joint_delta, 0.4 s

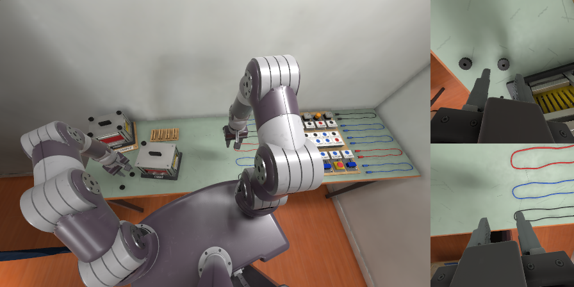R joints 15 -2 59 102 1 21 -1, 328 -258 205, 0 1 -100, -25 -97 -1, 44. L joints 13 50 33 77 1 20 17, 461 281 76, 0 -1 -100, 52 -85 1, 39. Torso joints 830. Base. Camera 4 -25 889, 45 -20 -87, -39 -92 0

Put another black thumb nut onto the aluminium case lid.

R500500500500499500501500 L497530502479488484515500 B500500500
